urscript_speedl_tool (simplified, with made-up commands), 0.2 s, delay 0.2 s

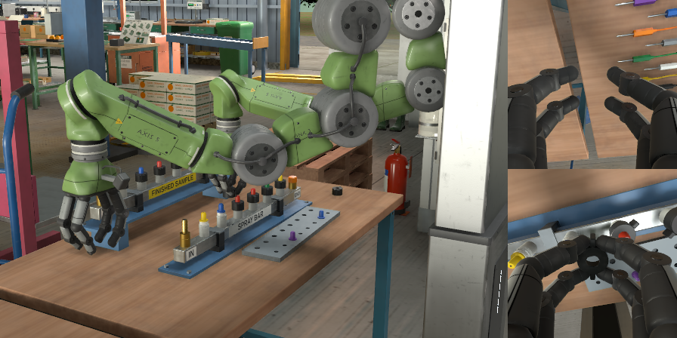R -62 488 1656, 0 100 1, 67 0 74, 5, tips 19 -10 146, 18 12 146, -18 11 146, -18 -10 145. L -278 430 1136, 0 100 0, -63 0 -77, 28, tips 18 22 147, 18 -22 146, -18 -22 147, -18 22 147. Base. Camera 633, 0 26 97, 100 0 0

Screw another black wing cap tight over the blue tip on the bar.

right: speedl(in_tool([-0.002, -0.021, 0.001, -0.01, 0.00, -0.06]), a=5)
right: rq_move(255)
right: set_thumb([0.000, 0.000, 0.000])
right: set_index([0.000, 0.000, 0.000])
right: set_middle([0.000, 0.000, 0.000])
right: set_ring([0.000, 0.000, 0.000])
left: speedl(in_tool([0.000, 0.000, 0.000, 0.00, 0.00, 0.00]), a=5)
left: rq_move(197)
left: set_thumb([0.000, 0.000, 0.000])
left: set_index([0.000, 0.000, 0.000])
left: set_middle([0.000, 0.000, 0.000])
left: set_ring([0.000, 0.000, 0.000])
set_base([0.000, 0.000, 0.00])
